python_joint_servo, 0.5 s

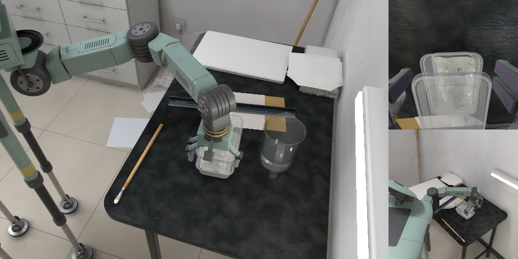R joints 13 102 88 76 83 98 43, 614 -455 77, 7 7 -100, -74 68 0, 117. Torso joints 534. Camera 297 -942 828, 31 60 -73, 89 -46 1
arm.servo_j([0.230, 1.778, 1.543, 1.325, 1.445, 1.719, 0.756])
arm.gripper.move(0.117)
torso.move(0.534)

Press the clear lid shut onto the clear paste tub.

arm.servo_j([0.273, 1.779, 1.548, 1.306, 1.444, 1.722, 0.733])
arm.gripper.move(0.109)
